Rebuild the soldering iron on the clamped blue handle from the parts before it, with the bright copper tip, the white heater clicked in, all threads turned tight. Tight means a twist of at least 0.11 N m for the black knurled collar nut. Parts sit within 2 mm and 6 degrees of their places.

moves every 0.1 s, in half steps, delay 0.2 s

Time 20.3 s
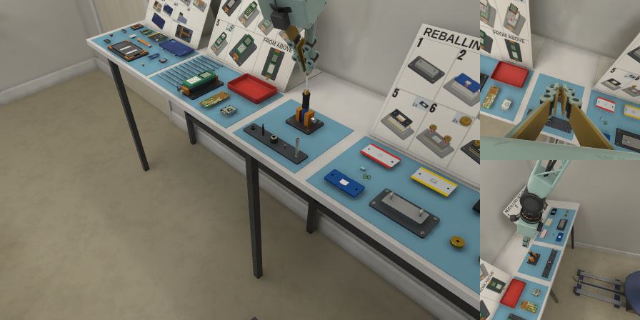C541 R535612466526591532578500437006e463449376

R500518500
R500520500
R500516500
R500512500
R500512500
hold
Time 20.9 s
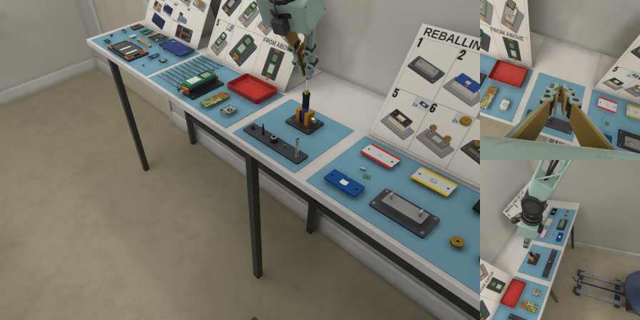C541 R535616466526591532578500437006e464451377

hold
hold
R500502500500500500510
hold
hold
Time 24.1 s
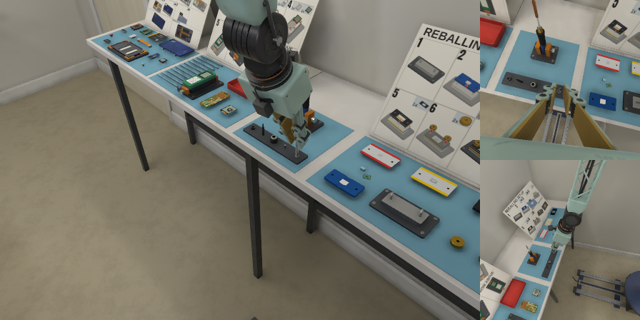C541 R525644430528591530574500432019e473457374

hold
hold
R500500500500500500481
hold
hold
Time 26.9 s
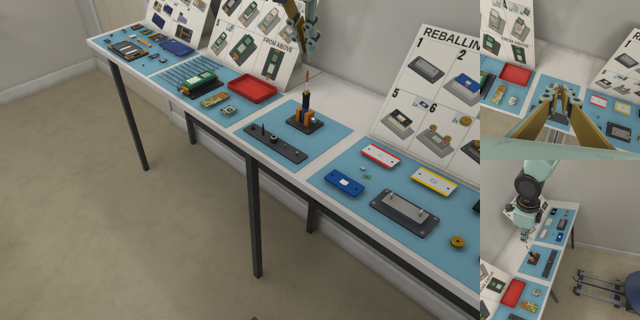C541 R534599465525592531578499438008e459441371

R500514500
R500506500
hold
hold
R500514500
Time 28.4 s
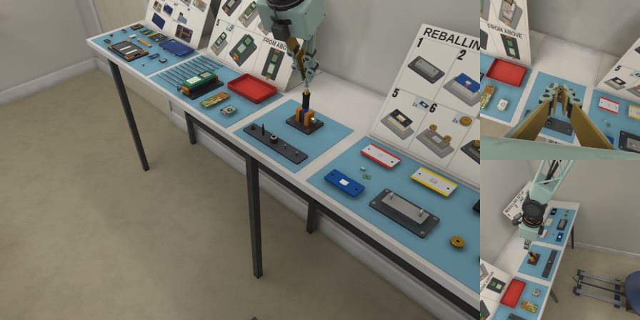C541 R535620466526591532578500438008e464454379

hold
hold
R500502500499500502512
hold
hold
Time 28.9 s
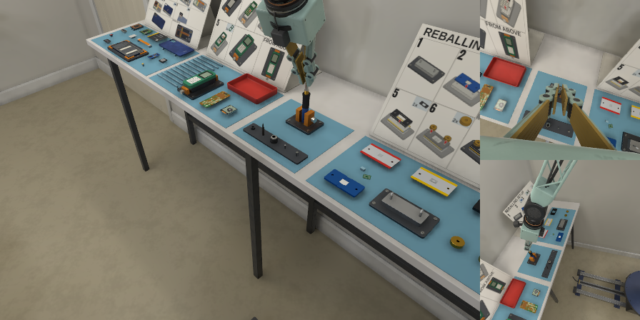C541 R535621466526591532578500438008e465455379

hold
hold
hold
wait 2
R498498496
R489498487
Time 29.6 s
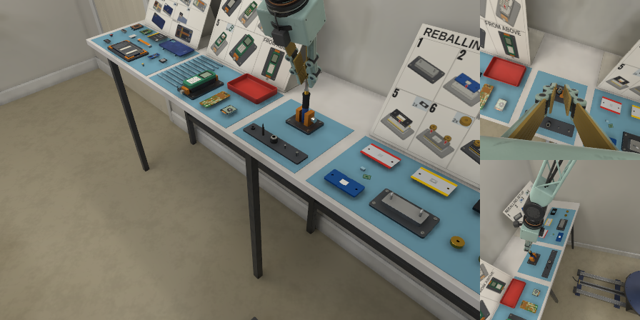C541 R535622466525591532578500438021e465455379

R478498474
R467500461497494498500
R461502455492486498511
R462508462485474498500
R469512473478462499500
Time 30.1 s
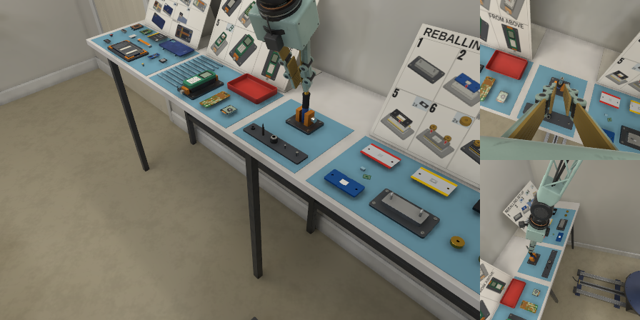C541 R529621460526591532580498440021e464451377

R474514481475452500500
R477516484472446500500
R476518486471444502500
R476520486473442503500
R477518484476442505500
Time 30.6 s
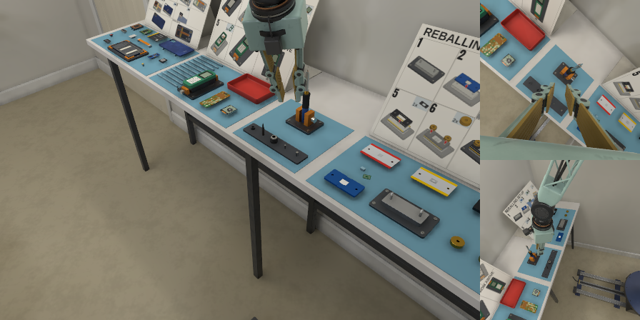C541 R522625453517596521597488479032e462450377

R477518484478444506500
R476522486480444507500
R478526485482442508500
R484538488486444508500
R486544492490450506500
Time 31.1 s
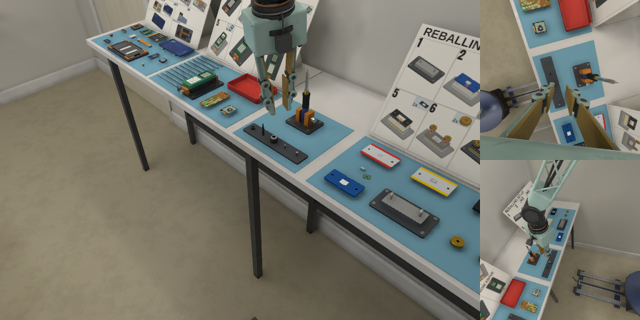C541 R515630449505600506593493535032e463456381

R491542495494464503500
R497532498497478501500
R499518497
hold
hold
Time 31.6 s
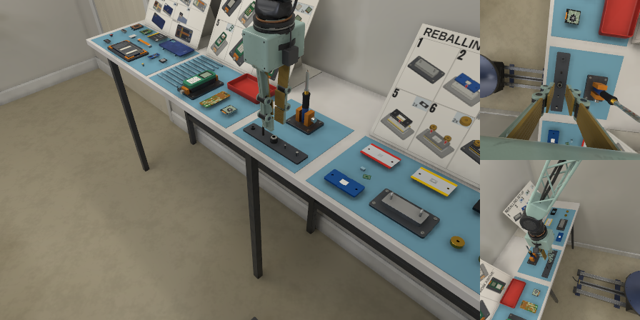C541 R512640447500600500575500566032e466466386

hold
hold
R500502500
R500512500
R499526502
R501542503
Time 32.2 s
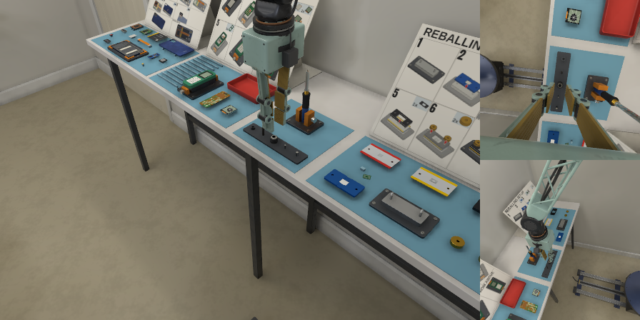C541 R512641447500600500576500565032e466466386

R500550500
R501546498
R500532500
R500514500
hold
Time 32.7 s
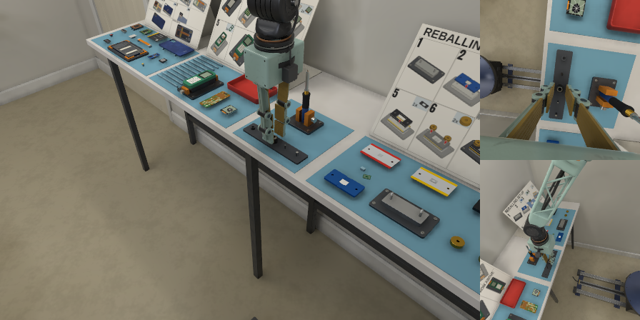C541 R512651447500600500576500565032e468474389

hold
R498500499500500500469
hold
hold
hold
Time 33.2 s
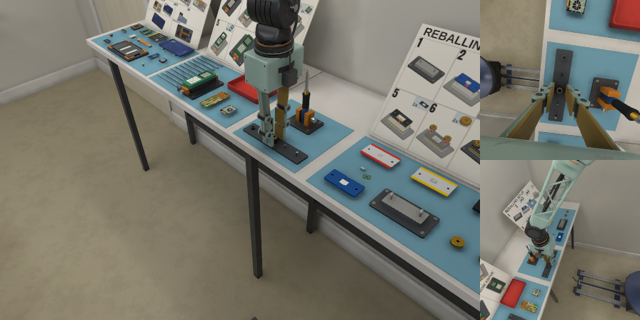C541 R512653447500600500576500565032e469475390

hold
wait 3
R500482500500498500500
R502462501
R502434501500496500500
R504418505500496500500
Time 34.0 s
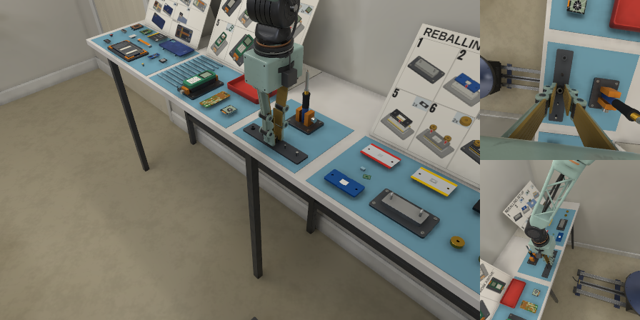C541 R512652447500600500575500566020e468474389

R512406511500494500500
R521406516500494500500
R533410526503494499500
R544412536504492498500
R552422546505492496500
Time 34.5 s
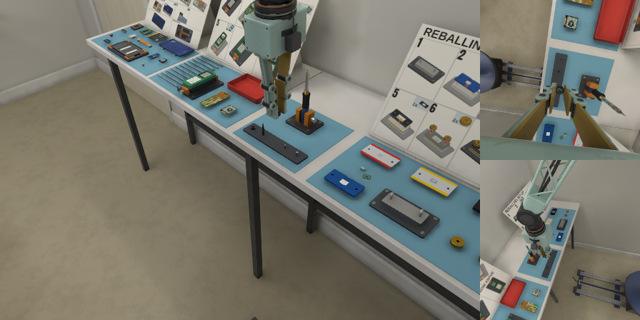C541 R515630449501600501572498569020e464460383

R557430549506492494500
R557438549506492494500
R552448546506492494500
R539474536506494494500
R529500526506496494500
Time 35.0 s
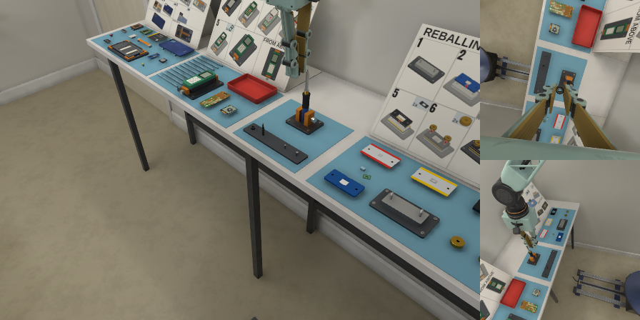C541 R528608461504600505567494574020e465457380

R517526514
R509544508
R504546505
R501532503
R500512500
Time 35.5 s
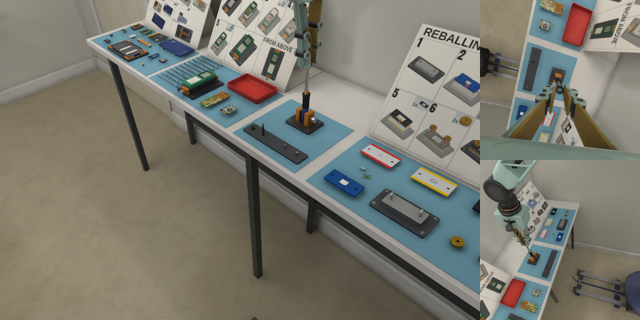C541 R535610467506600508564490576020e468462382

R500504500
hold
hold
R500504500498470499500
R500506500496440495500
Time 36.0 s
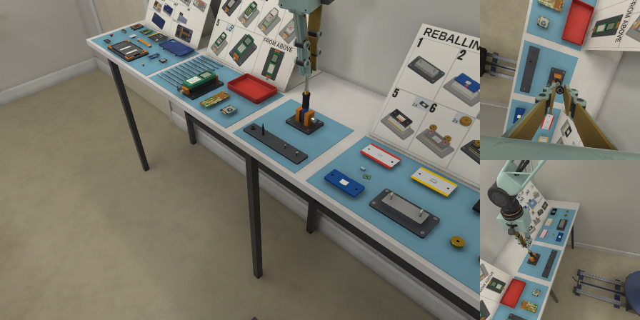C541 R536614467507599508564489576020e468464383

R500508500496428495500
R500504500496428495500
R500502500497430494500
R500502500495430493500
R500502500495428493500
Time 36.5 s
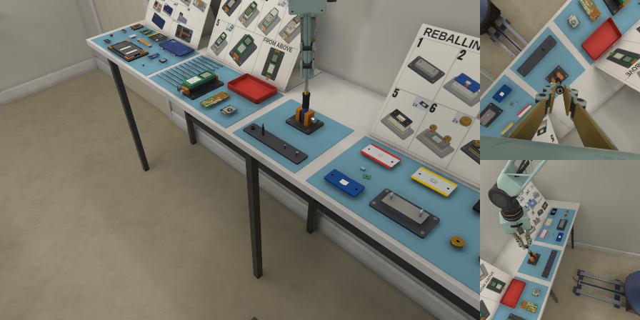C541 R536615467506599508512491599020e469465384

R500504500494428494500
R500502500496430495500
R500502500496434495500
R500500500498458496500
hold
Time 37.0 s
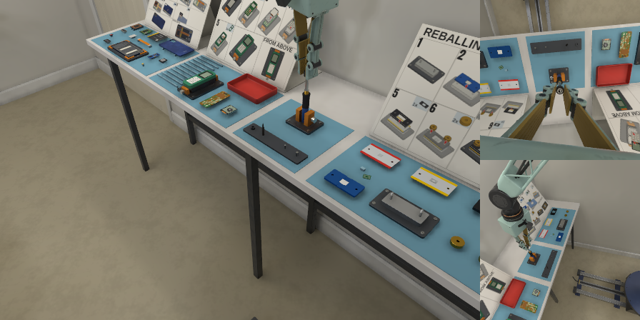C541 R536616467506599508447496585020e469466384

hold
hold
R502512501496500502500
R502526501494500506500
R501538503493500508500
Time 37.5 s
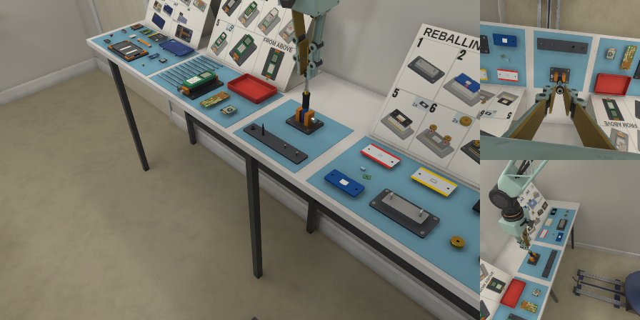C541 R536616467507599508437498578020e469466384

R500538500493500505500
R502534501494498503500
R502528501495498504500
R502520501
R500516500
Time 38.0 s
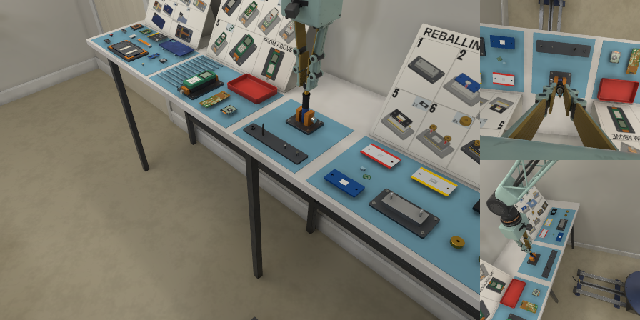C541 R536625467501600501437500577020e472477388

hold
R500504500500500500500
hold
hold
R500504500500534500500
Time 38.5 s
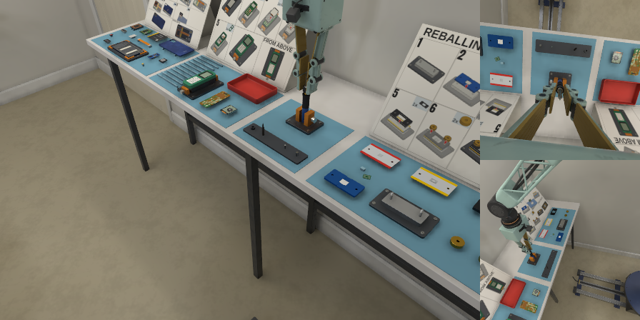C541 R536627468500600501437500577020e473480389

R500504500500568500500
R500504500500582500500
R500504500500582500500
R500504500500582500500
R500504500500582500500
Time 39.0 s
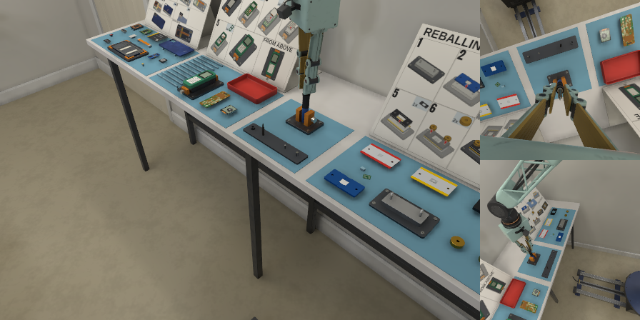C541 R536627468500600501480499598020e473480389

R502504501500582500500
R502504501500582500500
R500504500502582501500
R500504500502582501500
R502504501500582500500
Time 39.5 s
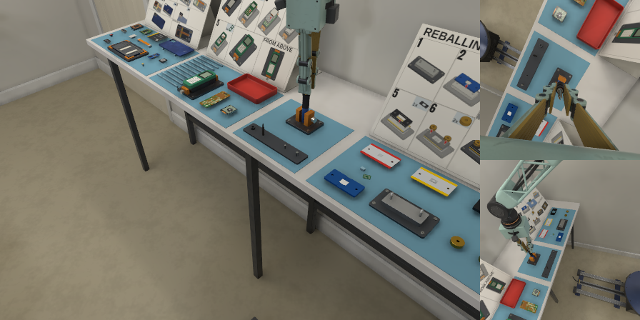C541 R536627468501600500554499584020e473480389

R502504501500582500500
R502504501500582500500
R502504501502582501500
R502504501500582500500
R502502501500582500500
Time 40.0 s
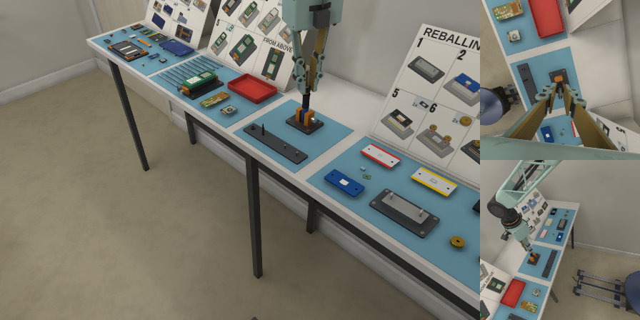C541 R536627468500600500597500523020e473480389

R502502501500582500500
R502502501502582501500
R502502501502582501500
R502502501500582500500
R502502501500582500500
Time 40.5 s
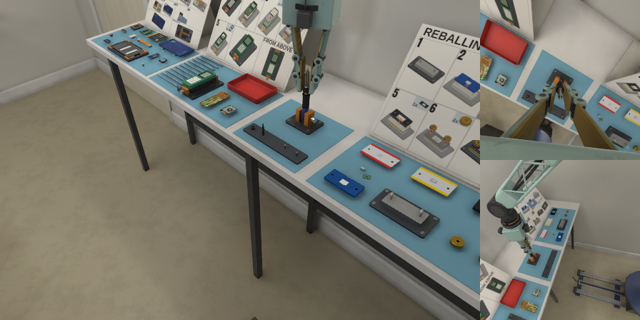C541 R536627468500600500586500449020e473481389

R502502501501582498500
R502502501501582498500
R502502501500582500500
R502502501502582501500
R502502501500582500500
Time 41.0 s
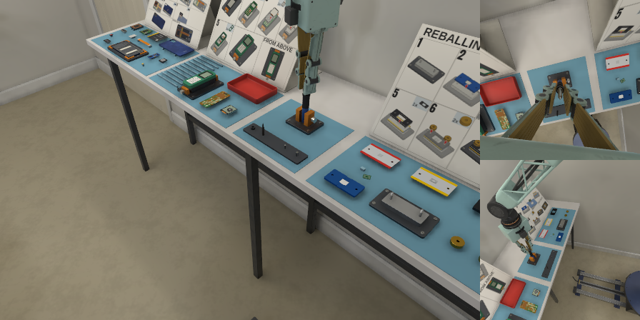C541 R536627468501600500526500403020e473480389

R502502501500582500500
R502502501500582500500
R502502501501582498500
R502502501501580498500
R502502501502580501500
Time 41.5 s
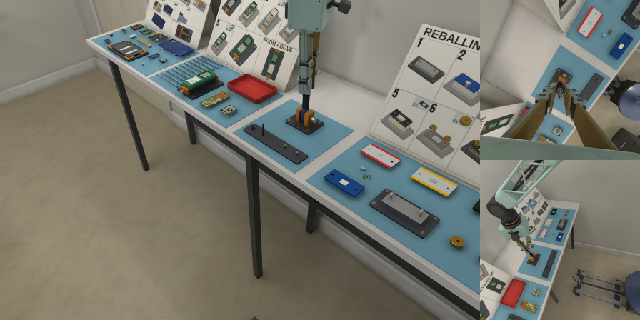C541 R536627468500600500450500413020e473481389

R502502501502582501500
R500502500501582498500
R500502500499582497500
R502502501500582500500
R502502501502580501504
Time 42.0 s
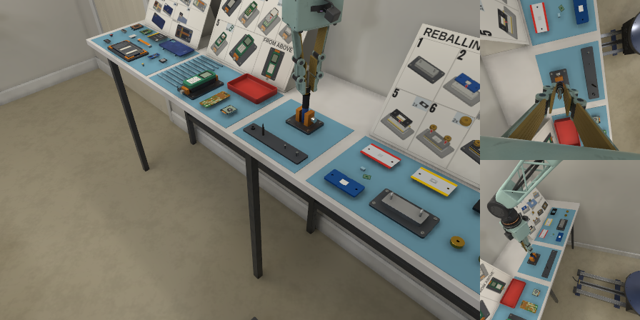C541 R536628468501600500404501472020e473481389

R502502501502580501500
R500502500500576500500
R500502500500548500500
hold
hold
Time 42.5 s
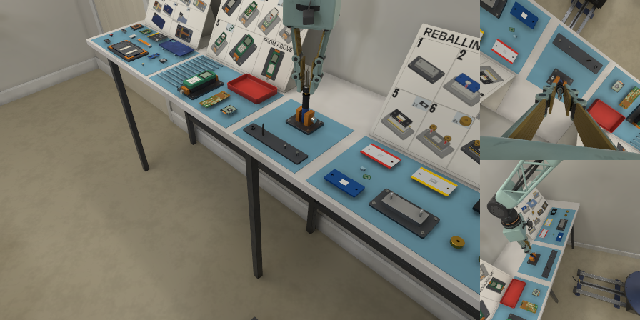C541 R536628468500600500410500543021e473481389

hold
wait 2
R500502500499498502510
R500502500499496502506
R500502500500484500500
R500498500501468498500
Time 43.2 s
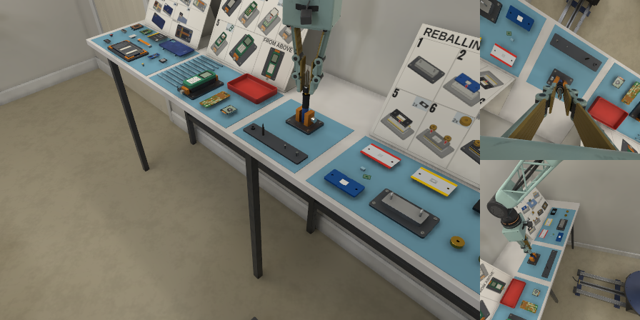C541 R536628468500600500411500545024e473481389

R500498500500446500500
R500500500500430500500
R502500501500422500500
R500498500500420500500
R500500500500422500500
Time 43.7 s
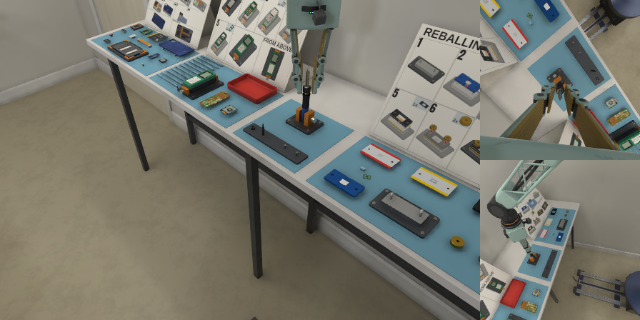C541 R536628467500600500400500501027e473481389

R500502500500422500500
R500500500500422500500
R500500500500422500500
R500500500500422500500
R500500500500420500500
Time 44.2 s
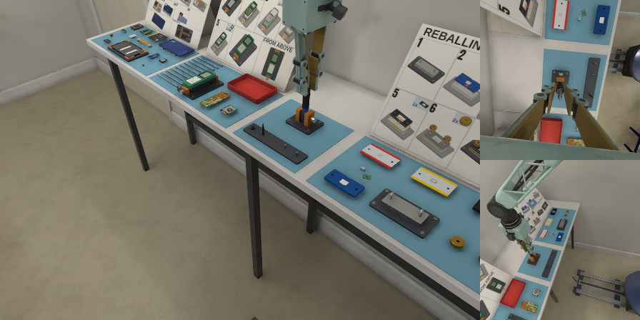C541 R536628468500600500427500432027e473481389

R500500500500420500500
R500500500500422500500
R500500500500422500500
R500500500500422500500
R500500500500422500500
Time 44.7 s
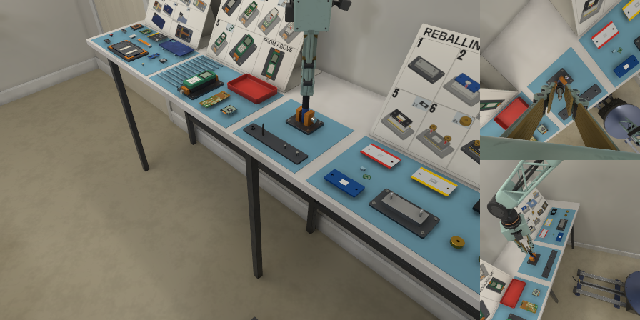C541 R536628468500600500493500400027e473481389

R500500500500422500500
R500500500500422500500
R500500500500420500500
R500500500500420500500
R500500500500422500500
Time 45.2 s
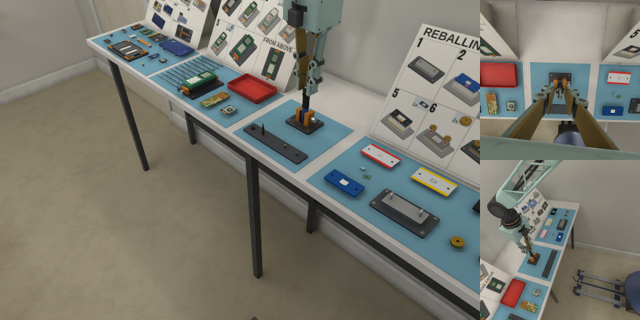C541 R536628468500600500563500422027e473481389

R500500500500422500500
R500500500500422500500
R500500500500422500500
R500500500500422500500
R500500500500422500500
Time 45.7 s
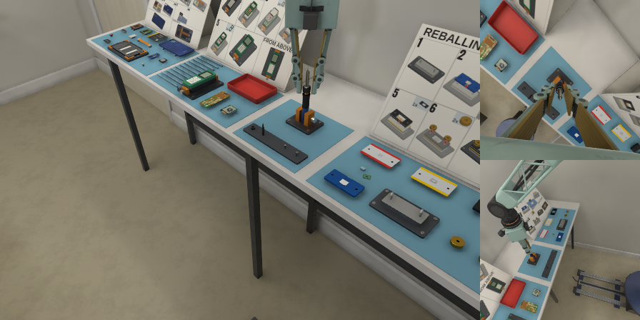C541 R536628468500600500599500487027e473481389

R500500500500420500500
R500500500500420500500
R500500500500422500500
R500500500500422500500
R500500500500422500500
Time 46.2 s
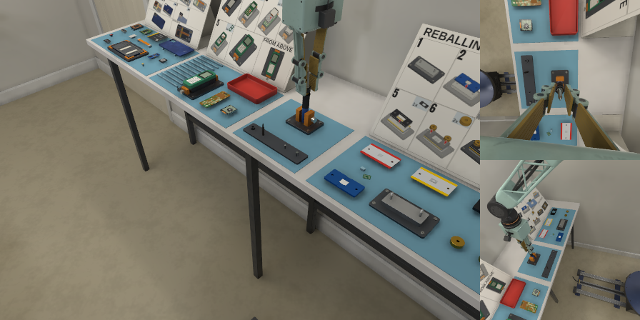C541 R536628467500600500581500558027e473481389

R500500500500422500500
R500500500500422500500
R500500500500420500500
R500500500500420500500
R500500500500422500500
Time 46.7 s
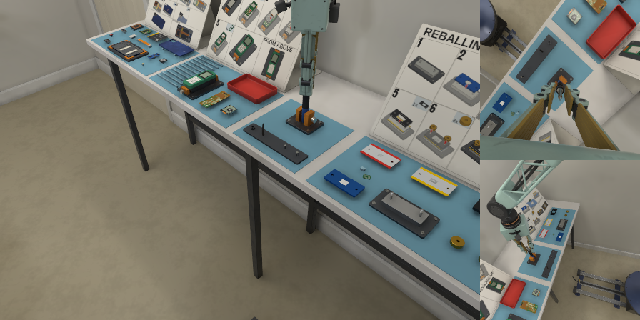C541 R536628467500600500520500598027e473481389

R500500500500422500500
R500500500502422501500
R500500500502426501485
R502500501500454500500
R500500500500484500500
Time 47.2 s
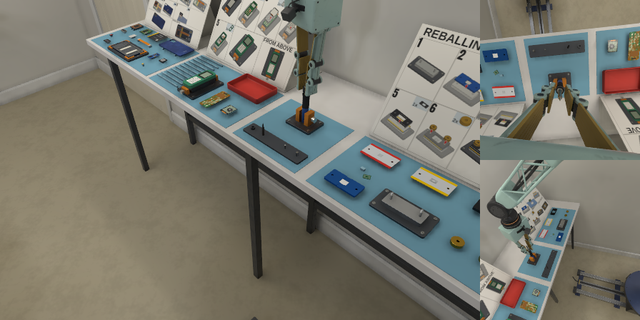C541 R536628467500600500448500585027e473481389

R500500500
hold
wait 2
R500500500500500500500
hold
hold
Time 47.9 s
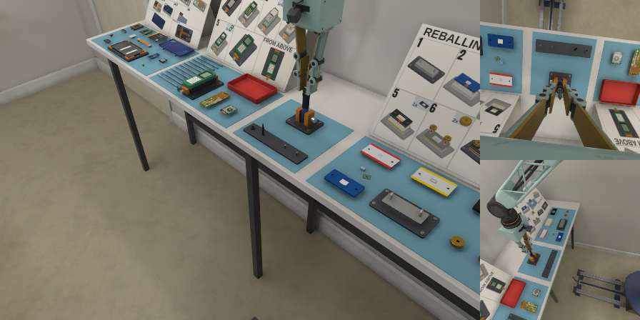C541 R536628468500600500436500577020e473481389

R500500500500534500500
R500500500500568500500
R500500500500580500500
R500500500500582500500
R500500500500582500500
R500500500500580500500
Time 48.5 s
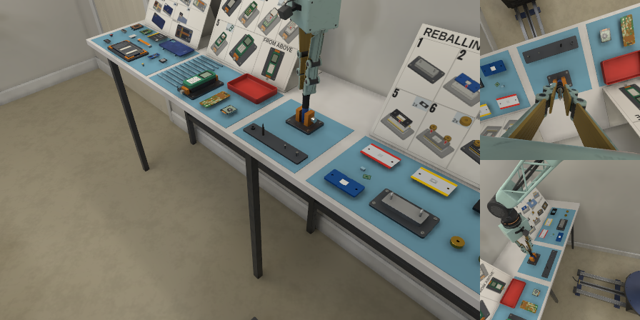C541 R536628468500600500479500598020e473481389

R500500500500580500500
R500500500500580500500
R500500500500580500500
R499500502499580502500
R499500502499580502500
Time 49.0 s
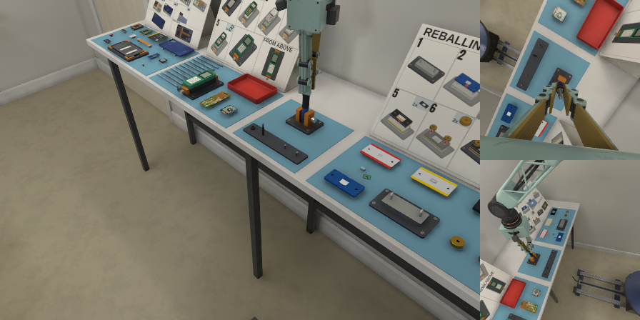C541 R536628467500600501554499584020e473481389

R499500502500582500500
R500500500500582500500
R502500501500580500500
R502500501500580500500
R501500503500580500500
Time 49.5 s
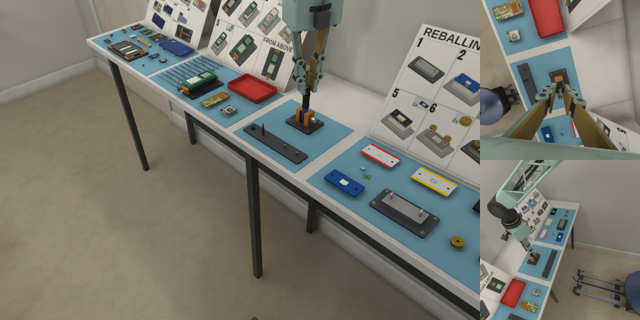C541 R536628467500600500597500523020e473481389

R501500503500580500500
R502500501500580500500
R502500501501582498500
R502500501501582498500
R502500501500580500500
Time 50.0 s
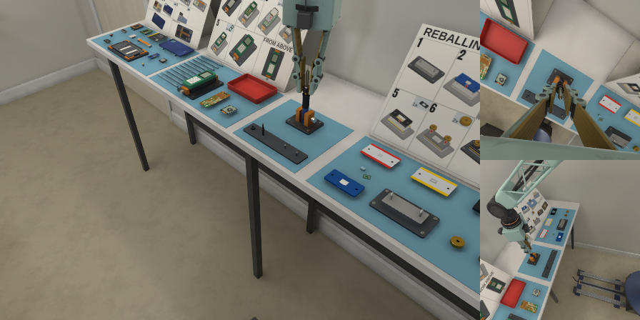C541 R536628467500600500586500449020e473481389

R502500501500580500500
R502500501500580500500
R502500501501580498500
R502500501501580498500
R502500501500580500500
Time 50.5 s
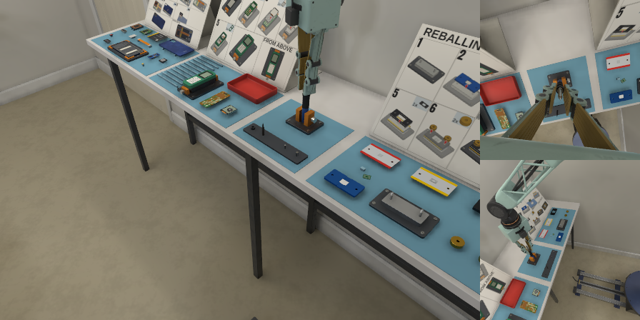C541 R536628468500600500526500403020e473481389

R502500501500582500500
R503500499500582500500
R503500499501580498500
R503500499500580500500
R502498501500580500500
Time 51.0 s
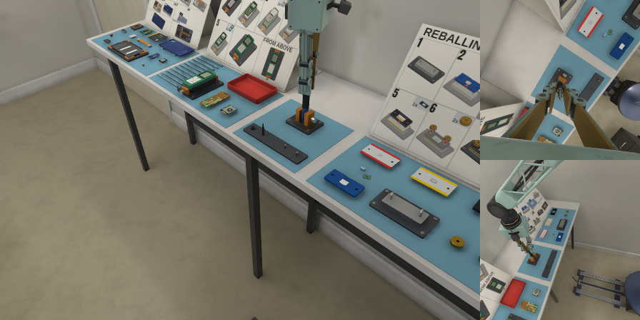C541 R536628468500600500451500413020e473481389

R503498499500580500500
R501498498500582500500
R501498498498582499500
R501498498498580499500
R501498498500580500500
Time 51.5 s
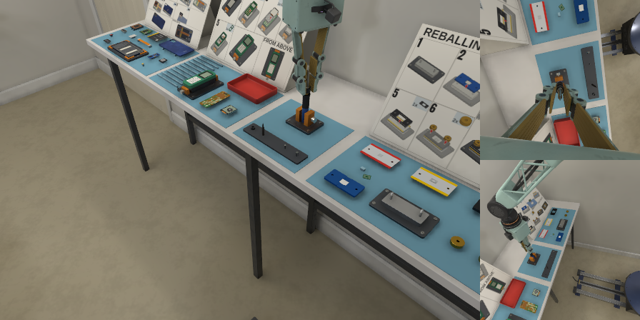C541 R536628468500600500404500472020e473481389

R501498498500580500500
R501498498500576500510
R500498500500548500507
R501498498500518500500
hold
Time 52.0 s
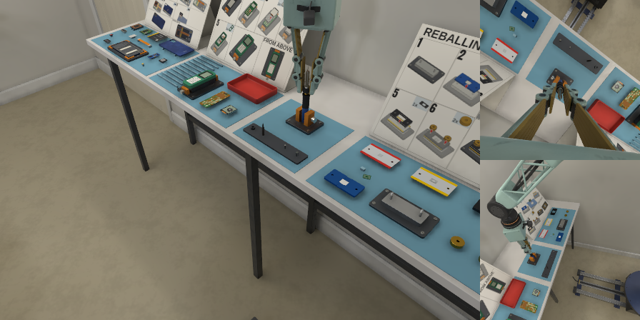C541 R536628468500600500409499542020e473481389

R500500500
hold
hold
hold
hold
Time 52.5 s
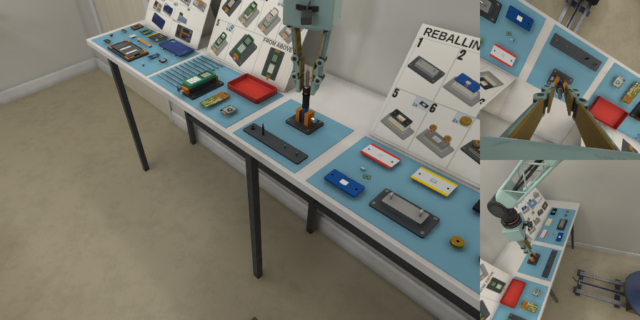C541 R536628468500600500411500545028e473481389

R500502500500466500500
R500502500500432500500
R500500500500418500500
R500500500500418500500
R500500500500420500500
R500500500500420500500
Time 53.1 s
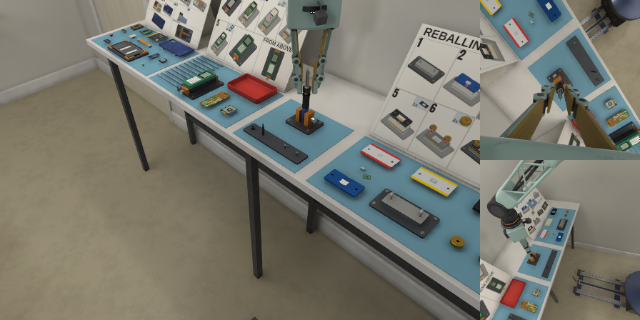C541 R536628468500600500400500498028e473481389

R500500500500420500500
R500500500500420500500
R500500500500420500500
R500500500500418500500
R500500500500418500500
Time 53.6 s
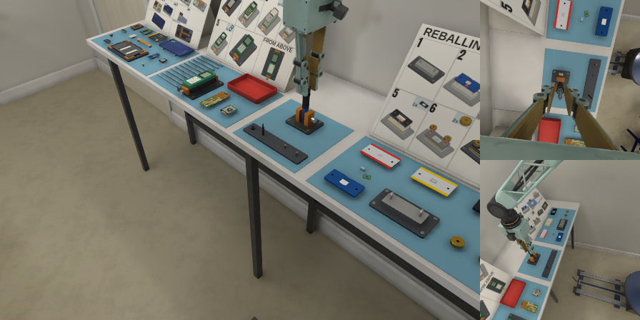C541 R536628468500600500429500429028e473481389

R500500500500420500500
R500500500500420500500
R500500500500420500500
R500500500500420500500
R500500500500420500500
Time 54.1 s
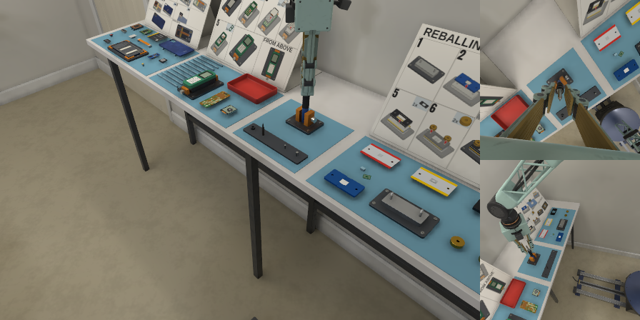C541 R536628468500600500499500400028e473481389

R500498500500420500500
R500500500500420500500
R500500500500420500500
R500500500500418500500
R500500500500420500500
